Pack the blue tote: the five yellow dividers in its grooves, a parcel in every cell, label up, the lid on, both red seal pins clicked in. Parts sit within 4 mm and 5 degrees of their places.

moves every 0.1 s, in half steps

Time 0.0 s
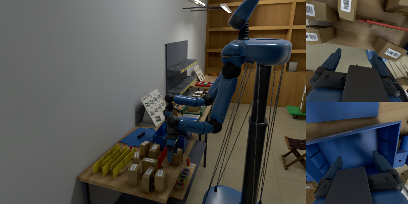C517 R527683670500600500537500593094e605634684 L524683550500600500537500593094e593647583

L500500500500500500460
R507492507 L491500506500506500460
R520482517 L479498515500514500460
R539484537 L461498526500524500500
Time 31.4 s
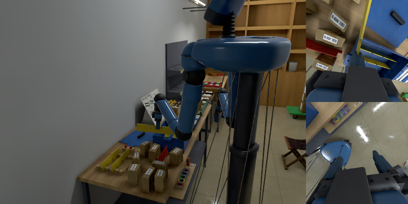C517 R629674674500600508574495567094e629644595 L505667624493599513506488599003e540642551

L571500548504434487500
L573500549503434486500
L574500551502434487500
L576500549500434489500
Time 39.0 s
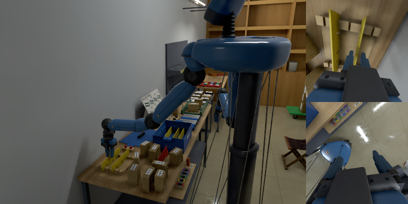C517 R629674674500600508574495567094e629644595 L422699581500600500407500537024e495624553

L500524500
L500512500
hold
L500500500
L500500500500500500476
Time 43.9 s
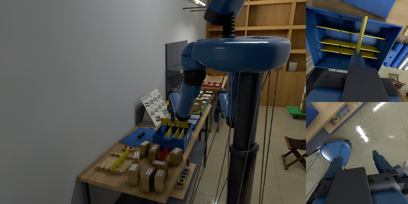C517 R629674674500600508574495567094e629644595 L534672664497600501534500594003e543627586

L503516497
L503512497
L501516499
L500526500499500496500
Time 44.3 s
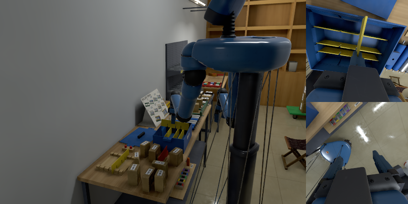C517 R629674674500600508574495567094e629644595 L534676664495600501535501594003e544628584

L497538500499498493500
L496548501499498493500
L499556501499500496500
L500558500
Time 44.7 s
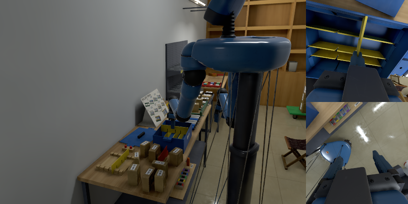C517 R629674674500600508574495567094e629644595 L534688664499600500534501594003e543627585

L500564500
L499568499
L500554500
L500536500500500500512
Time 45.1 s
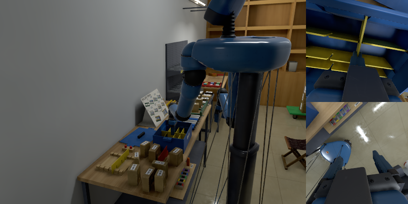C517 R629674674500600508574495567094e629644595 L534701664499600500534500594003e543626586

L500516500
hold
hold
hold
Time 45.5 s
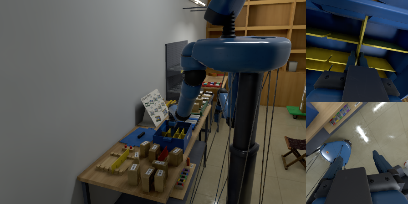C517 R629674674500600508574495567094e629644595 L534702664499600500534501594015e543626587

L500500500
L500496500
L500474500
L500446500
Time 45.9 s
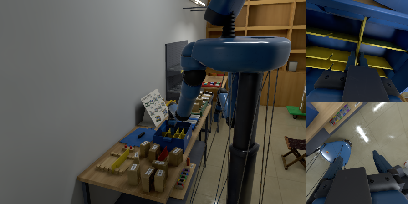C517 R629674674500600508574495567094e629644595 L534698664499600500534500594015e543626586

L501424499
L499414496499500499509
L490430490499496499500
L478456480500492500500
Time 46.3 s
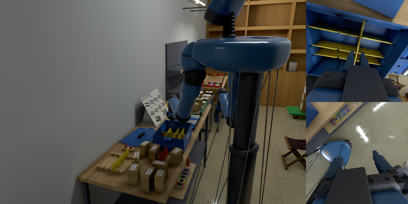C517 R629674674500600508574495567094e629644595 L532682663500600500532500595024e543628584

L454480458500480500500
L432494438500468500500
L425500428500464500500
L421500424497462500500
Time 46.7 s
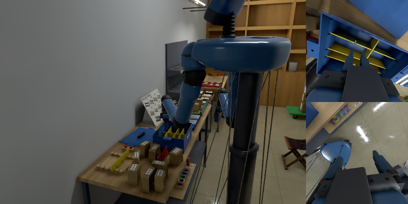C517 R629674674500600508574495567094e629644595 L518680649500600500509500600024e539634574

L419500425497462500500
L421500427500464500500
L422500425500464500500
L421500427499464501500
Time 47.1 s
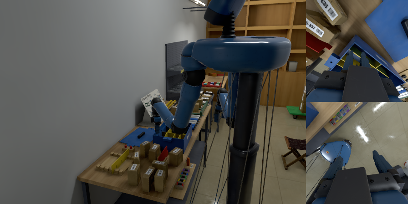C517 R629674674500600508574495567094e629644595 L500680632500600500480500598024e534638563

L421500427499464501500
L421500427499464501500
L421500427499464501500
L421500427500462500500
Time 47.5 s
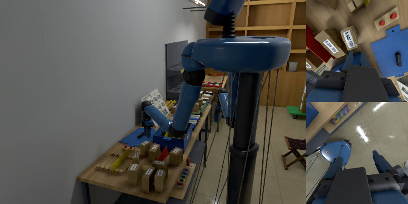C517 R629674674500600508574495567094e629644595 L482680615500600500453500588024e531640556

L421500427500462500500
L421500427499464501500
L421500427499464501500
L421500427499464501500
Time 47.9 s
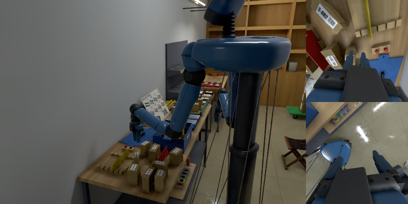C517 R629674674500600508574495567094e629644595 L464680599501600500430501571024e526640551

L421498427499464501500
L421498427501464501500
L428500431500464500500
L433502437499464501500
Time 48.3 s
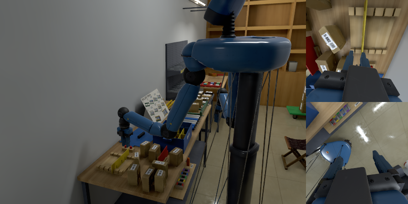C517 R629674674500600508574495567094e629644595 L447680583501600500413500549024e518638548

L444512448499472501500
L457526461499482501500
L474542476499490501500
L486546488
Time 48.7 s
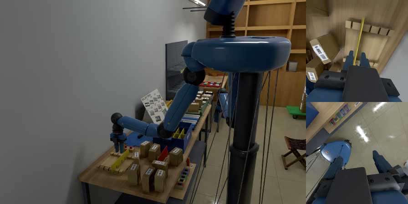C517 R629674674500600508574495567094e629644595 L439688575500600500407501537024e513636546

L496530496
hold
hold
hold
hold
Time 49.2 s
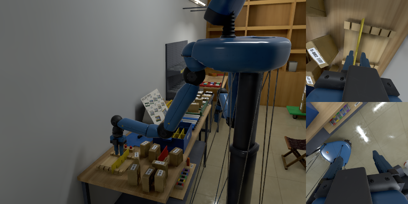C517 R629674674500600508574495567094e629644595 L439690575500600499407500537024e513636546

L501516501
L501532504
L501536504
L500534503
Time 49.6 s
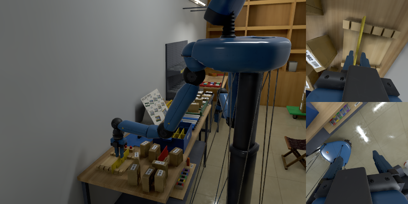C517 R629674674500600508574495567094e629644595 L439696575500600499407500537024e513636546

L500530500
L500524500501500501476
L500512500
L501504499
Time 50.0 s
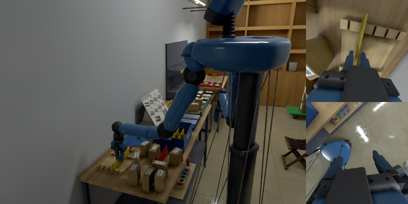C517 R629674674500600508574495567094e629644595 L439701575500600500407500537024e513636546

hold
hold
hold
L500496500
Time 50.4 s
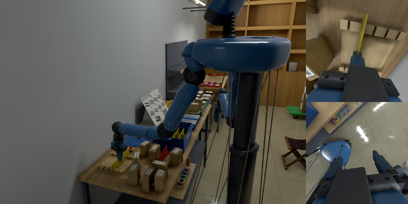C517 R629674674500600508574495567094e629644595 L439701575499600500407500537003e513636546

L500478500
L500456500
L500430500
L501412501
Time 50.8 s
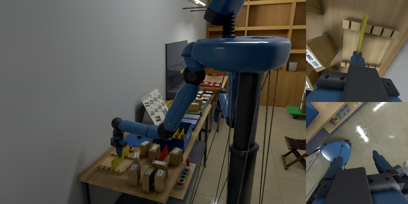C517 R629674674500600508574495567094e629644595 L439692575499600500407499537003e514636546

L503402503
L507404510499504499500
L521432530500520500500
L537464553501536501500
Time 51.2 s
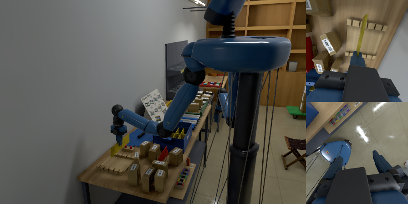C517 R629674674500600508574495567094e629644595 L441673578499600500410499544003e512635548

L551484573501550501500
L559494587500558500500
L564500592500558500500
L565500587500558500500
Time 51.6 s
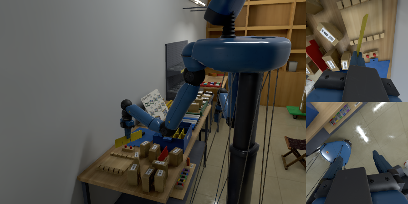C517 R629674674500600508574495567094e629644595 L453671597498600501435498576003e517636553

L568500585500558500500
L571500582500558500500
L575500578500558500500
L578500575501560499500
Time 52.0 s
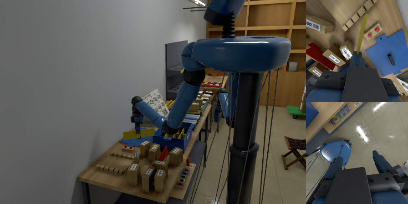C517 R629674674500600508574495567094e629644595 L467671613498600501470499595003e523636560

L581500572501562499500
L584498569500562500500
L588498565499562499500
L590500561499560499500
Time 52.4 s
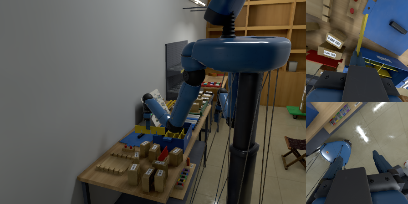C517 R629674674500600508574495567094e629644595 L488671631499600501524499597003e529636565

L591500559499560499500
L592500555499560499500
L592500555499558499500
L587498552499554499500
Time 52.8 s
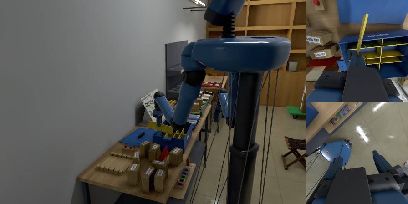C517 R629674674500600508574495567094e629644595 L509671644499600500565501576003e535634572

L569498539501542499500
L546500528501528499500
L524500513500514500500
L506498503500504500500
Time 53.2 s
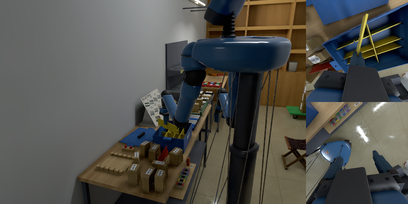C517 R629674674500600508574495567094e629644595 L520671651499600500581501558003e538633576

hold
hold
L499500499 B500499500
B499496504
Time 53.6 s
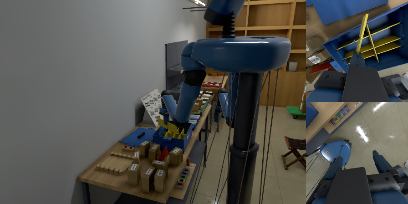C517 R629674674500600508574495567094e629644595 L520671651500600500581500558003e538633576

B499490511
R501500501 B498483519
B497476527
B496470533
